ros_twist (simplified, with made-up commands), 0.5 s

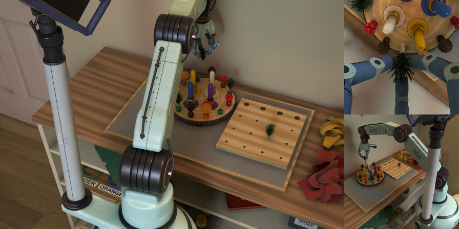R 638 129 240, 11 3 -99, -25 97 0, 26, tips 0 -21 146, 18 10 146, -18 10 146. Base. Camera -690 -456 1258, 64 35 -68, 45 -89 -4

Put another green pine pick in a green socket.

twist: {linear: {x: 0.102, y: 0.089, z: -0.148}, angular: {x: 0.00, y: 0.01, z: 0.03}}
gripper: {position: 0.011}
thumb: {thumb_x: 0.000, thumb_y: 0.000, thumb_z: 0.000}
index: {index_x: 0.000, index_y: 0.000, index_z: 0.000}
middle: {middle_x: 0.000, middle_y: 0.000, middle_z: 0.000}
cmd_vel: {linear: {x: 0.000, y: 0.000}, angular: {z: 0.000}}
